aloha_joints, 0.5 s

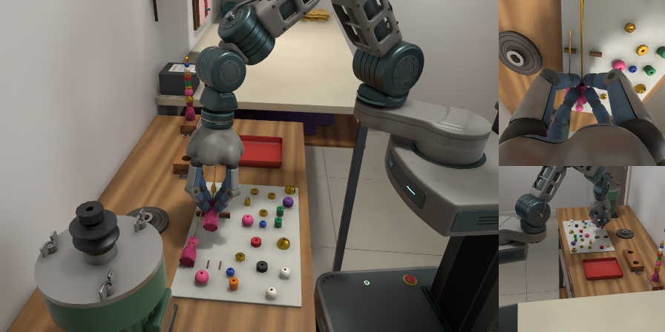R joints 38 -59 30 102 -7 40 -106, 583 84 78, 9 14 -99, -66 75 4, 16, tips 0 -16 157, 16 0 157, 0 19 158, -19 0 158. Torso joints 521. Base. Camera 571 719 555, -8 -84 -53, -100 9 1
[0.658, -1.022, 0.525, 1.781, -0.125, 0.700, -1.844, 0.10, 0.000, -0.016, 0.157, 0.016, 0.000, 0.157, 0.000, 0.019, 0.158, -0.019, 0.000, 0.158, 0.521, 0.000, 0.000, 0.000]

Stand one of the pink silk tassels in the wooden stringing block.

[0.618, -1.081, 0.481, 1.813, 0.340, 0.764, -2.228, 0.01, 0.000, -0.014, 0.156, 0.012, 0.000, 0.155, 0.000, 0.010, 0.154, -0.011, 0.000, 0.155, 0.521, 0.000, 0.000, 0.000]
